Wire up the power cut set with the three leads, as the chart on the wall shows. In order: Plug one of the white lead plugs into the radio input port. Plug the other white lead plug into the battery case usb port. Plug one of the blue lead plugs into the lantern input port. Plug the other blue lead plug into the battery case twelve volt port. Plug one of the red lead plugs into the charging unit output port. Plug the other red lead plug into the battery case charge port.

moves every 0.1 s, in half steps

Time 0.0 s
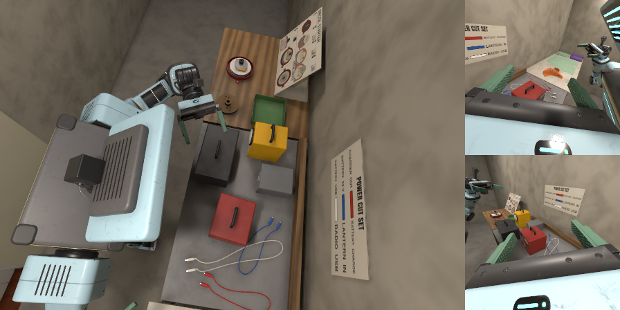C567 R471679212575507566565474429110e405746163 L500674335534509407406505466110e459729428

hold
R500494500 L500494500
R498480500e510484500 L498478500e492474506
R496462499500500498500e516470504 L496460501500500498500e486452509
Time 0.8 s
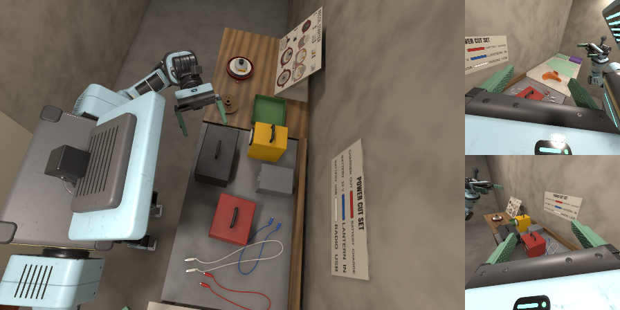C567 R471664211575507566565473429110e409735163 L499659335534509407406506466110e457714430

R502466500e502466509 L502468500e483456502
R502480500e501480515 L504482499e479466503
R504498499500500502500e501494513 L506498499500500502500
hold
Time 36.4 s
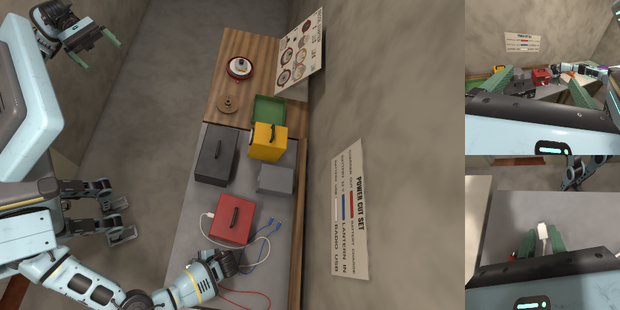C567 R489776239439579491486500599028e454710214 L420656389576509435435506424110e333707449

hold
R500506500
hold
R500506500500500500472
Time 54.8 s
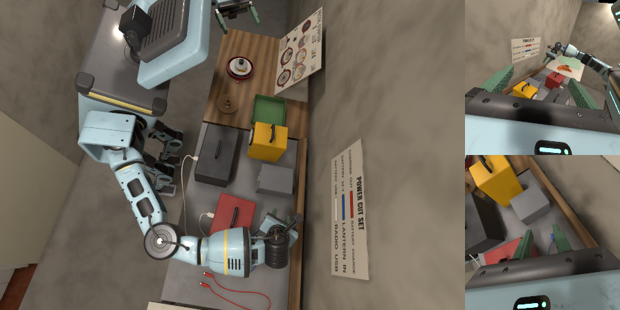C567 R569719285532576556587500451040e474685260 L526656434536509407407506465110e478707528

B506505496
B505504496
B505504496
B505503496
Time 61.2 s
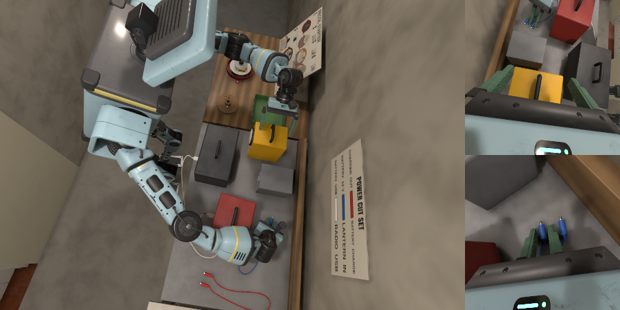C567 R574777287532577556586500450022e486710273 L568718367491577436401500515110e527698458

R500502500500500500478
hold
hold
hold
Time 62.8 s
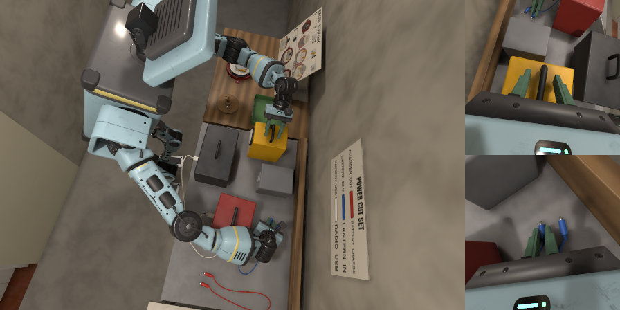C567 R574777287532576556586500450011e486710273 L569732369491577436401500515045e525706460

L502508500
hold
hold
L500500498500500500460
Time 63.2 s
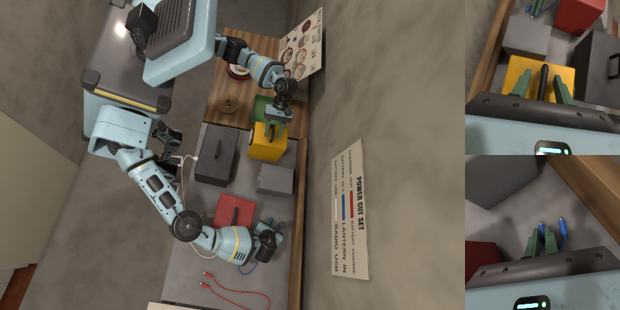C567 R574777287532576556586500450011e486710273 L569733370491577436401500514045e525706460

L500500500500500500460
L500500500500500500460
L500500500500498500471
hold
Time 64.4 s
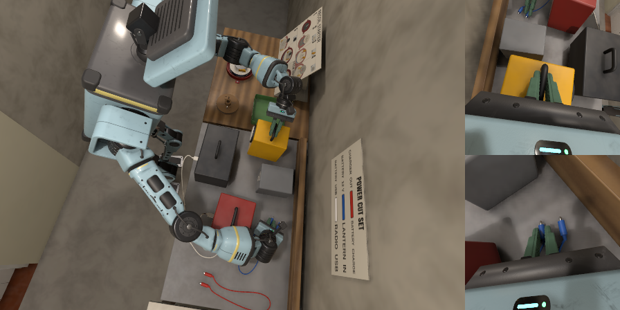C567 R575777287532576556586500450011e485710273 L570730370483577438403499526012e526703458

L508466520499534498500
L509478523500536500500
L508486518500534500500
L504502511498524500500
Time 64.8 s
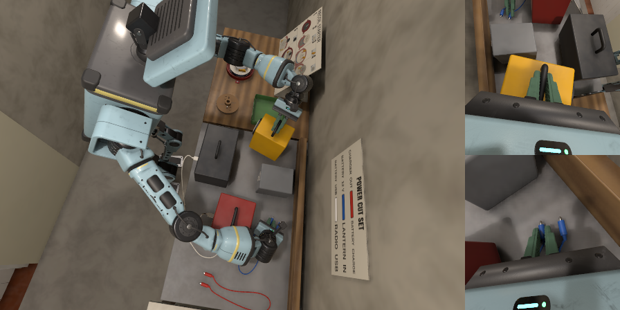C567 R575777287532576556586500450011e485710273 L571729374468577444413500550012e526696448

L500508508498514500500
L501508506500506500500
L499506504
L500502502
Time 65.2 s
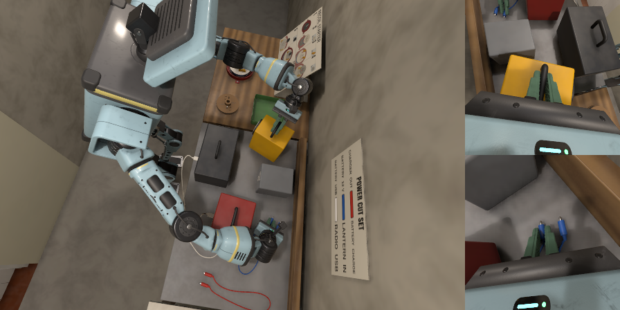C567 R575777287532576556586500450011e485710273 L572733375466576445415500553012e526696445

L500502502
L501498502
L499498504
hold
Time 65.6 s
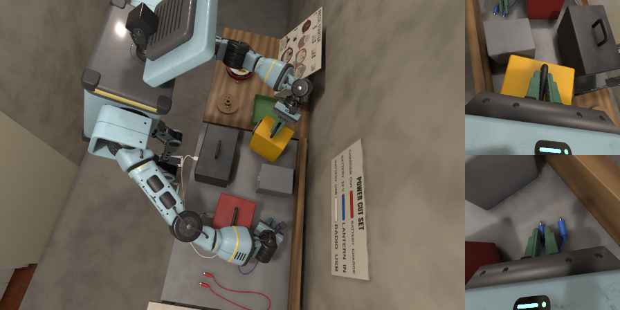C567 R575777287532576556586500450011e486710273 L572733374466577446415500553012e525696445

L501498504
hold
hold
L499500504
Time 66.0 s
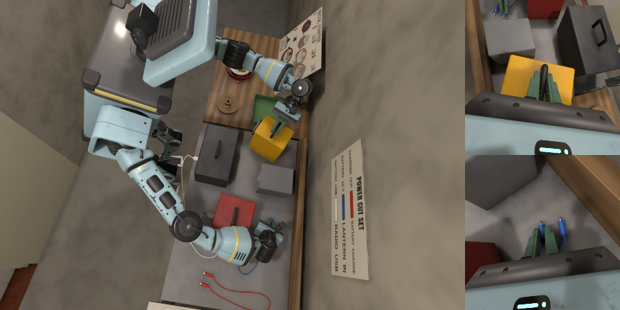C567 R575777287533576556586500450011e486710273 L572733374466577446415500553012e525696444

hold
L501502504
L501504504
hold
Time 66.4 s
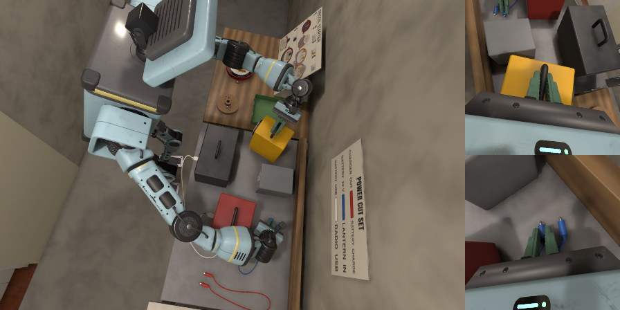C567 R575777287533576556586500449011e486710273 L572733374466577445415500553012e525696444

hold
R500472502e495478486
R501442504498502500500e487462474
R511410513499512498500
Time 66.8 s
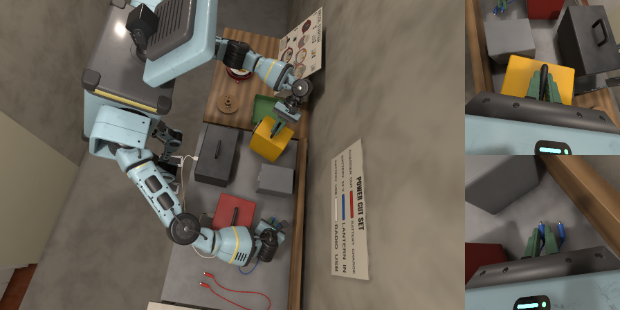C567 R575771287533577555586500449011e484706270 L572733374466577445415500553012e525696445

R515402524499522498500
R504404536499530498500
R488412544497534495500
R467432552497534495500
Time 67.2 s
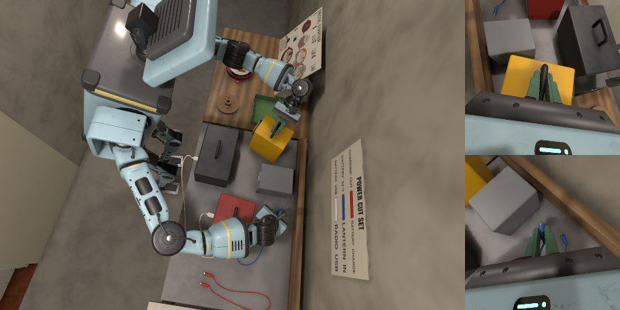C567 R575750295548577543571495430011e475695262 L572733374466577445415500553012e525696444

R453446559499532498500
R442466564499530498500
R438480572499528498500
R435492577498528500500
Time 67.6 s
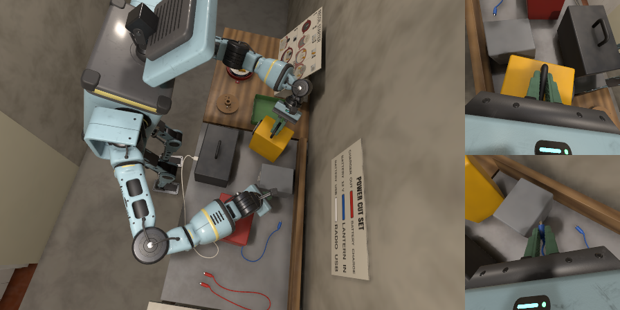C567 R563743309557576530554492416011e464689257 L572733374466577445415500553012e525696444

R436496582496528499500
R441500587496528499500
R448502593496530499500
R457502595496532499500
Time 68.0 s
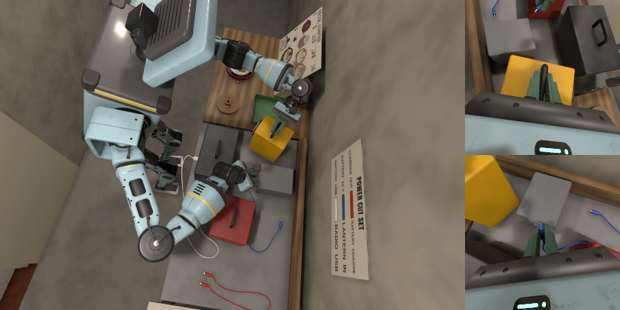C567 R550743328563576514535488407011e467691258 L572733374466577445415500553012e525696444

R467500599496532499500
R472498602496532499500
R476494603496532499500e622522594
R476490601496532499500e618514610
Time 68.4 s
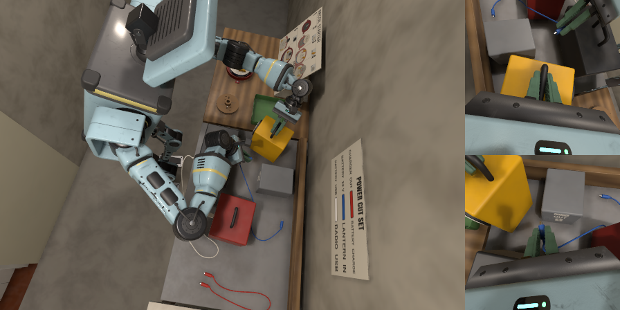C567 R545742349565576497513485402011e490697272 L572733374466577445415500553012e525696444

R476486601496530501500e610508626
R474484603496530501500e601484639
R470486602496530501500e589456646
R476490601494530501500e573442655
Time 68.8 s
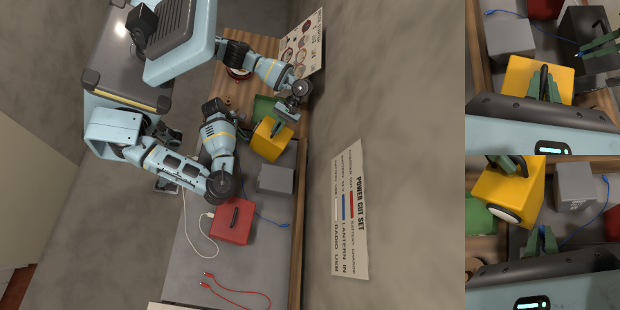C567 R539739371563575480491482402011e511694301 L572733374466577445415500553012e525696444

R482502603493530503500e553446660
R495522600495532503500e532456655
R511546587495532503500e513468639
R523568569495532503500e501482626
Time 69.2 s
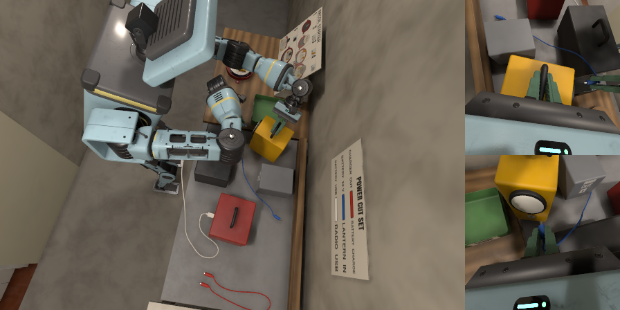C567 R539744388556574464471478407011e519684334 L572733374466576445415500553012e525696444

R530584548497532503500e493510599
R531592528500528502500e491544572
R529592509500524502500
R524576493498518501500
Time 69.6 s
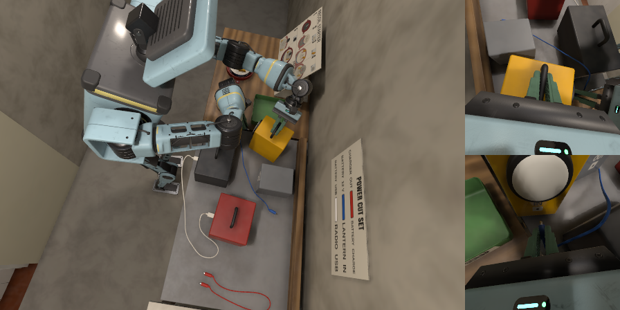C567 R546765395545574450450474417011e518691351 L572733374466576445415500553012e525696444

R522546487
R515522489
R508508494
hold
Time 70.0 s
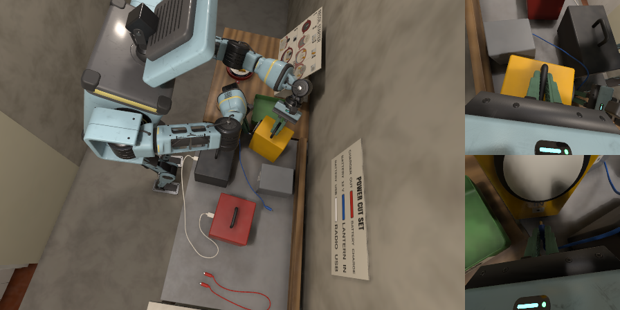C567 R549769392544574449449474418011e517695351 L572733374466576445415500553012e525696444

hold
hold
hold
hold
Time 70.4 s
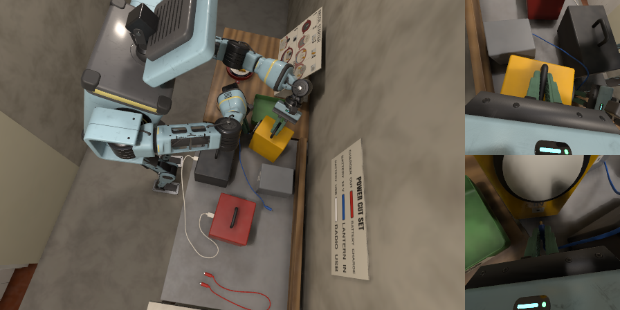C567 R549769392544574449449474418011e517695351 L572733374466576445415500553012e525696444

R504498499
R509496496
R514496495500502500500
R515496495
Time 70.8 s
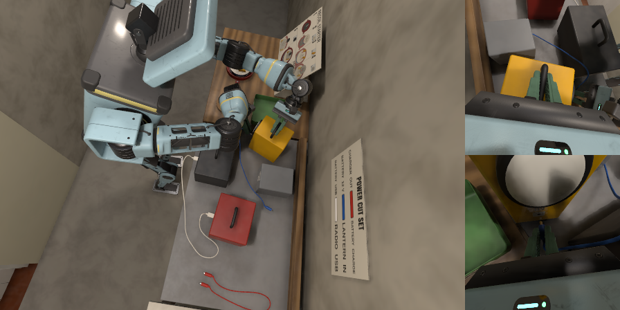C567 R551768391544574449448474419011e517695350 L572733374466576445415500553012e525696444

R514496495
R514498495500500498500
R512498494
R510500494
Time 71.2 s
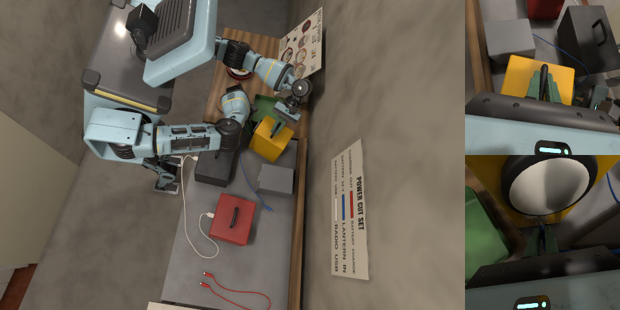C567 R554768390544574449448474419011e517694349 L572733374466576445415500553012e525696444

R510500494
R512500494
R514502491502500500500
R517502490501500502500
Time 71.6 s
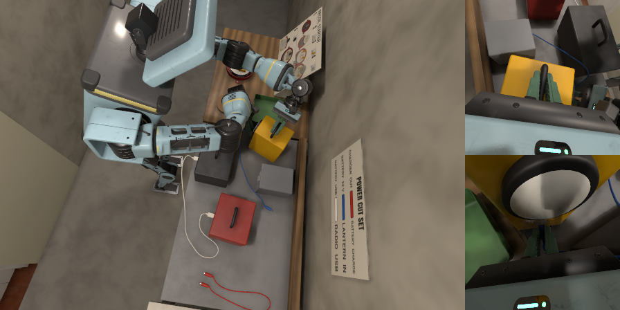C567 R555767389543575449448475418011e518694349 L572733374466576445415500553012e525696444

R519502488
R521502489
R519502488
R514502493500500498500
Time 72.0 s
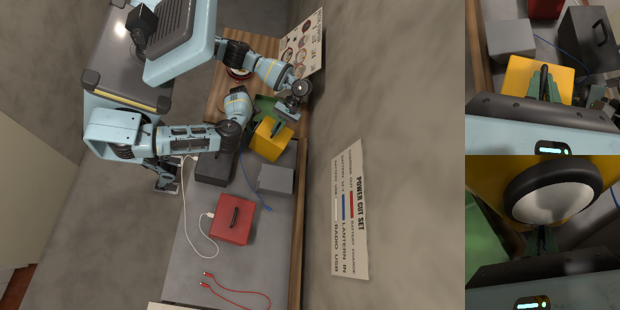C567 R556767389542575449448474418011e518694348 L572733374466576445415500553012e525696444

hold
hold
R507502496
R502502499500500500500
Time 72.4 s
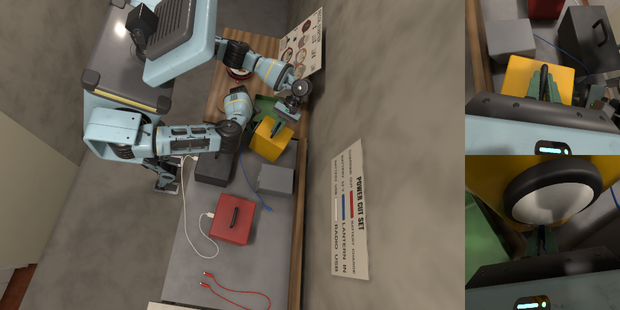C567 R556767389542575449448474419011e518694348 L572733374466576445415500553012e525696444

R500502502
R497502503
hold
hold
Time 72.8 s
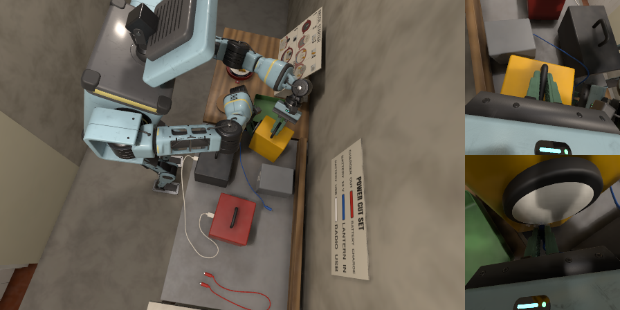C567 R556767389542575449448474419011e518694348 L572733374466576445415500553012e526696445

R495502503500500500515
hold
hold
hold
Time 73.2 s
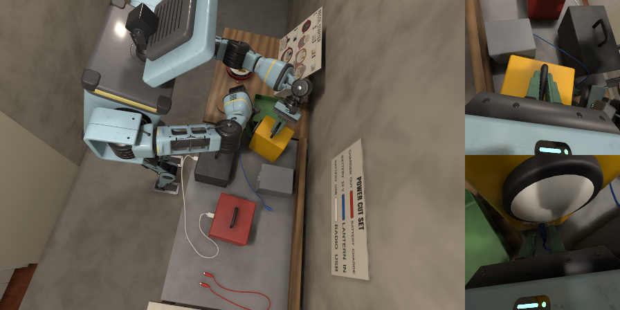C567 R555768389542575449448474419026e518694348 L572733374466576445415500553012e525696445

hold
hold
R497490505
R489480514
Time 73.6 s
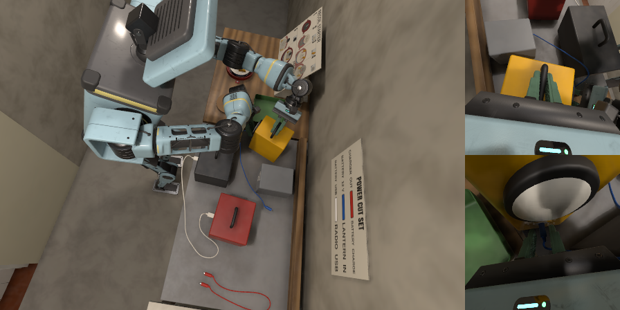C567 R555766390542575449448474419026e518694348 L572733374466576445415500553012e525696445

R480464526
R470450532
R467434519502498500500
R467424499506496501500e505434477
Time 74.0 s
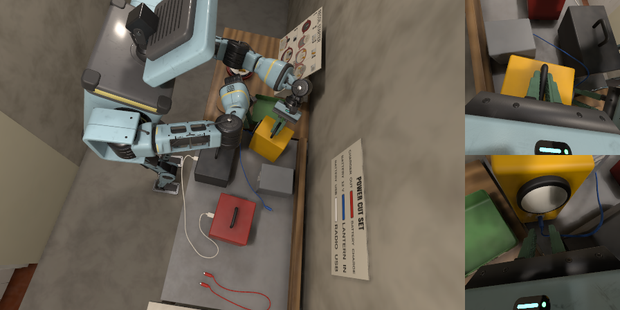C567 R549757395542576450449474418026e518689350 L572733374466576445415500553012e525696445

R469420472508496500500e505412454
R468420452510496500500e499396436
R472430434510496502500e493412414
R479438421510496502500
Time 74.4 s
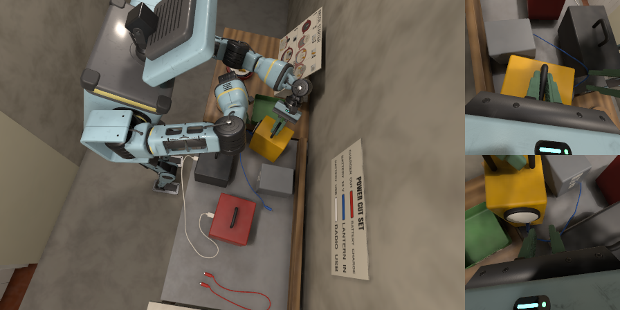C567 R542739383544579458452481414026e518669337 L572733374466576445415500553012e525696444

R489450413510496502500
R501458408510494502500
R512460406510494502500
R520458406510496502500
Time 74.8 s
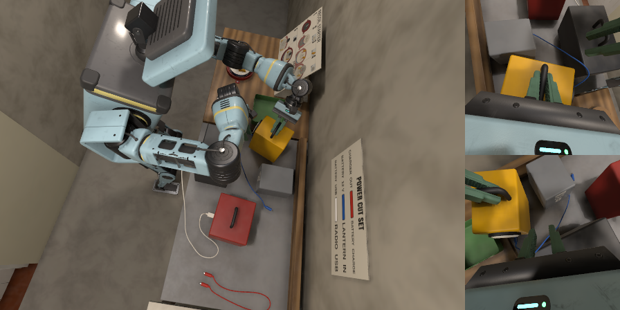C567 R543729364544583466456487411026e513662312 L572733374466576445415500553012e525696445

R524458407510496502500e448482389
R523460409510496502500
R520460406510496502500
R519458408510494500500
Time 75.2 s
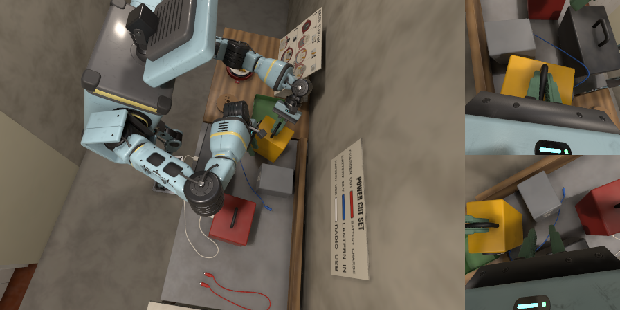C567 R548721343544586474459494409026e500660288 L572733374466576445415501553012e526696445

R519460408510494500500
R521460410510496502500
R518466424508496502500
R514474442506496501500
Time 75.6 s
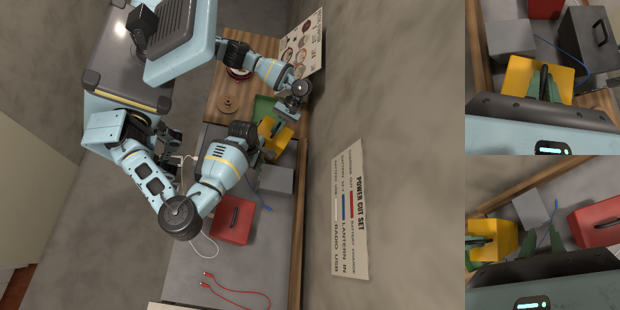C567 R552713326544588482463500407026e486663272 L572733374466576445415501553012e526696445

R507486469
R502496490
hold
hold
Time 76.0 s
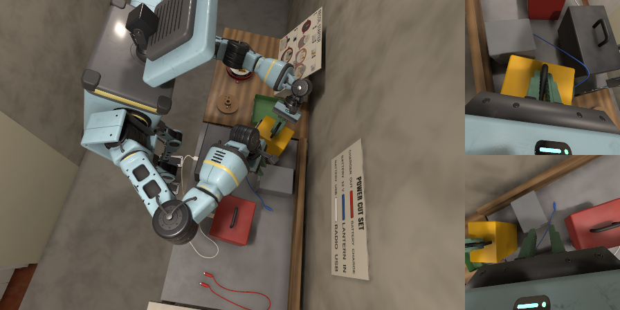C567 R552712323543589483463500407026e483663270 L572733374466576445415501553012e525696445

L499500506
L499494506
L499482506
L499470504
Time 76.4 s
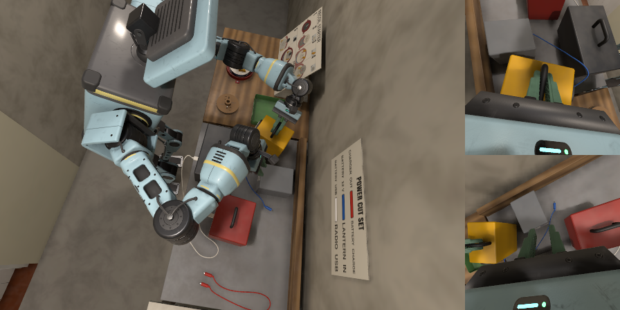C567 R552712323543589483463500407026e483663270 L572733375466576445415500553012e526697445

L511458496500490500500
L522454485499480498500
L521468480499472498500
L512484482500468500500
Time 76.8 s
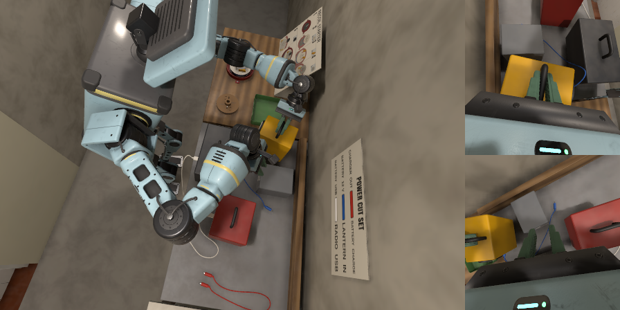C567 R552712323543588483463500407026e483663270 L576728371476577441408500538012e526694446

L501490486500466502500
L490490489498466500500
L479494493498474500500
L476502498500484502500
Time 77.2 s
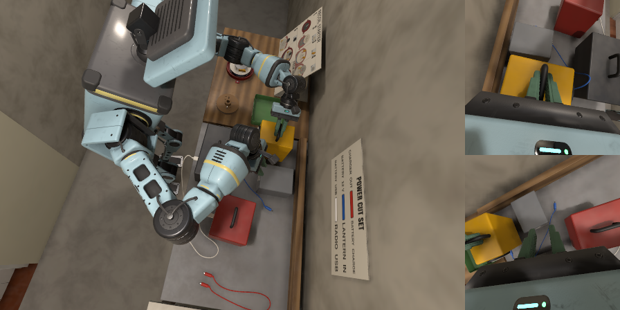C567 R552712323543588483463500407026e483663270 L574729369489577437401500517012e526700456

L484504500500492502500
L494502501
L497502503500498498500
L497500503
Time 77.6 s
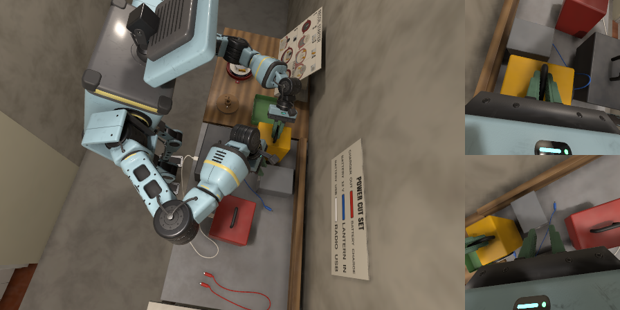C567 R553712323543589483463500407026e483663270 L572732369491577437401500514012e526703458

L497500503
L498500501
L497498503
L498500501
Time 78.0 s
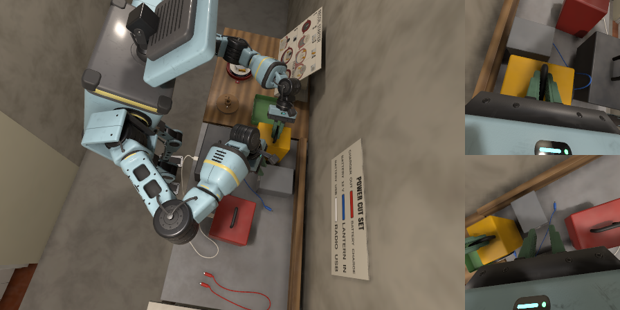C567 R552712323543588483463500407026e483663270 L572733369491577436401500514012e526704458

L498500501500500500500
hold
hold
L496502501
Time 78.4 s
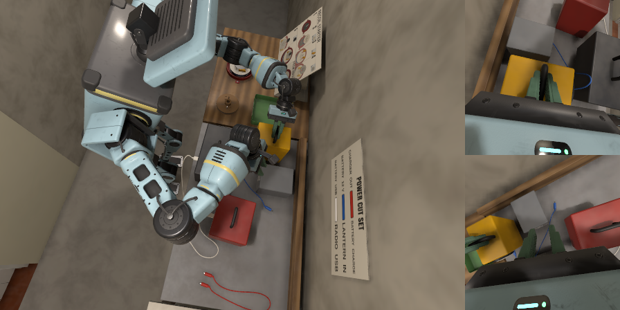C567 R552712323543589483463500407026e483663270 L573733369491577436401500514012e526704458

L496504501
hold
R498498500
hold
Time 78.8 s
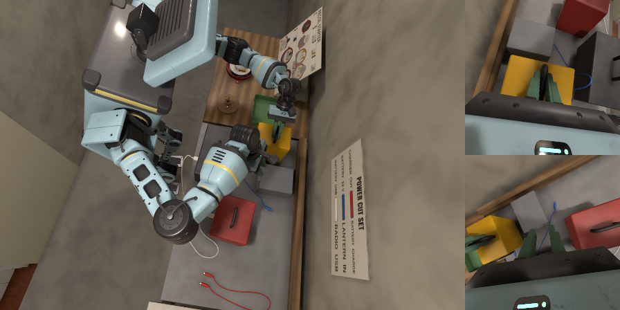C567 R552712323543589483463500407026e483663270 L573733369491576436401500514012e526704458

hold
L499488504
hold
hold
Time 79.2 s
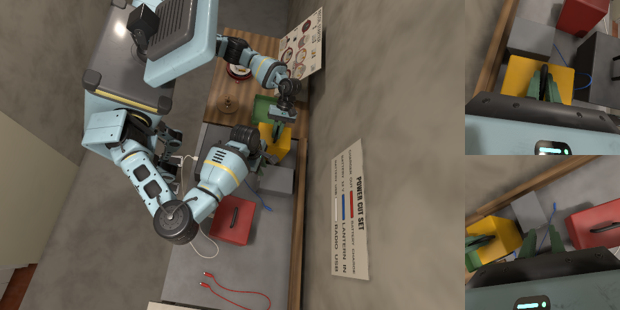C567 R552712323543589483463500407026e483663270 L573733369491576436401500514012e526704458

hold
L498498500500500500533
hold
hold
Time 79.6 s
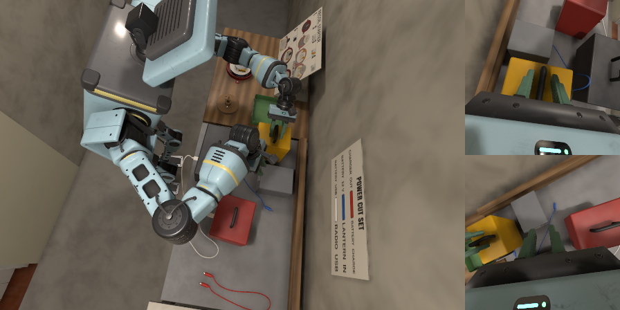C567 R552712323543588483463500407026e483663270 L572732369491576436401500514042e526703458

hold
hold
L497500503
L496492507
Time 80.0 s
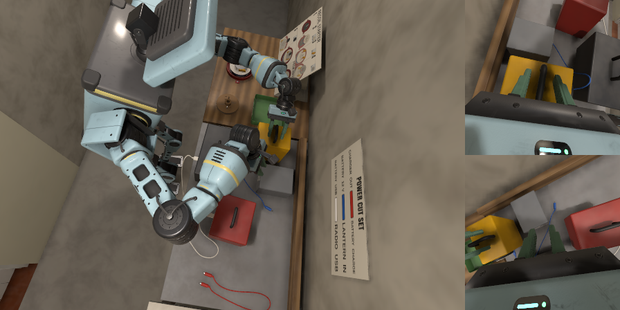C567 R552712323543588483463500407026e483663270 L572732369491576436401500514045e526704458

L499470514
L501444521
L501438521
L501456515
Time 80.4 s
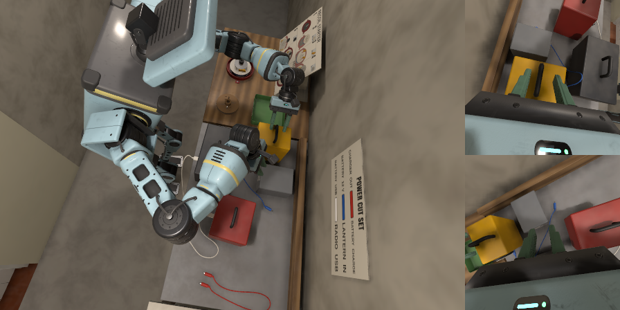C567 R552712323543588483463500407026e483663270 L573722373491576436401500514045e527700461

L500476508
L501492502
hold
hold
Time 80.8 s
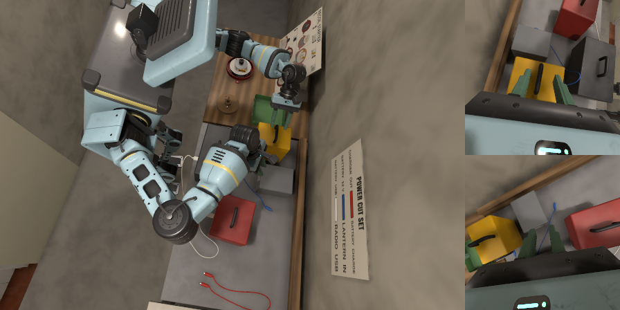C567 R552712323543588483463500407026e483663270 L573720374491576436401500514045e527698461

L494496527500490500500
L487494556498480500500
L482492586498470500500
L476490601498466500500
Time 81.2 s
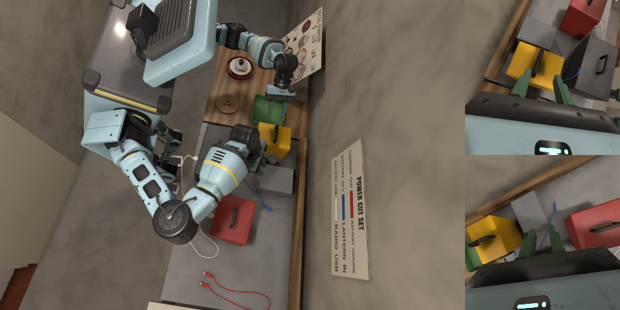C567 R552712323543588483463500407026e483663270 L570718387502576435400500497045e525701476

L475488605496464499500
L477490608496462501500
L476492610498462501500
L475490609498462500500
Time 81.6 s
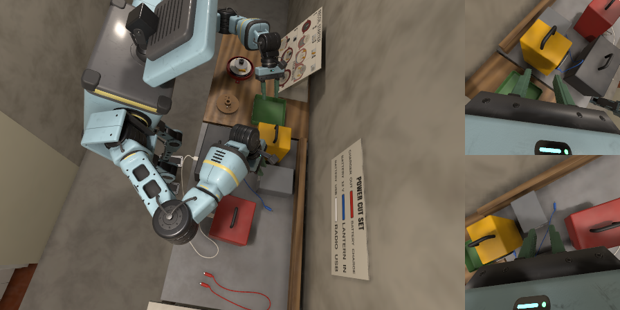C567 R552712323543588483463500407026e483663270 L564716410520575437405500470045e515703501

L475490609498462500500
L476490610498464500500
L476490610498464500500
L476490610498464500500
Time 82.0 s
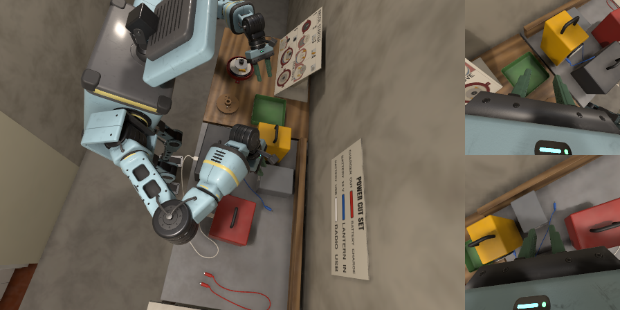C567 R552712323543588483463500407026e483663270 L559714434538573444417500445045e500702521

L474490611498462500500
L474490613498462500500
L474490611498462500500
L474490613498462500500
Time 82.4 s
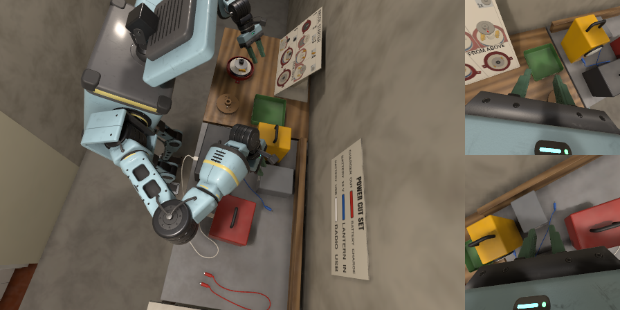C567 R552712323543588483463500407026e483663270 L553712458553572456436500423045e479695536

L474490613498464500500
L474490613499464498500
L472490613499462498500
L470490610499462498500e391436509
